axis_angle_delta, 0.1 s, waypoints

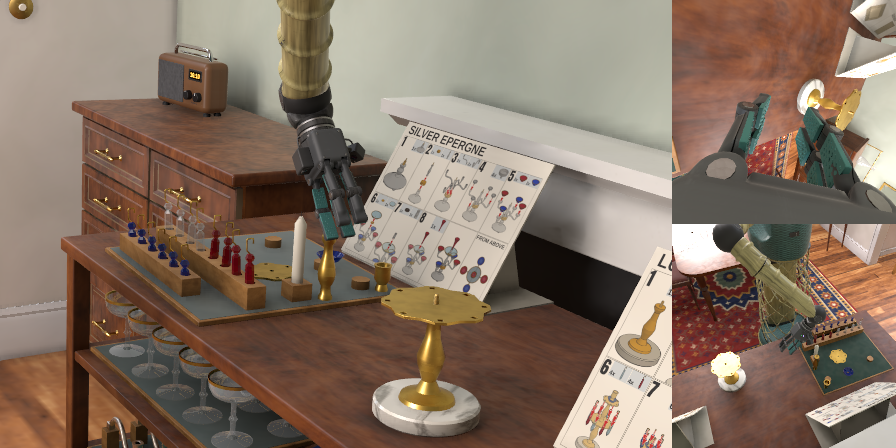R 771 -250 195, 2 -63 -77, -11 -77 63, 46. Base. Camera -111 -1728 657, 49 83 -26, 87 -49 7

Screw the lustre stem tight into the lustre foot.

position: 1.7 4.0 0.3; rotation: 0.91 -0.17 -0.37 13.3
base: 0.0 0.0 -0.1
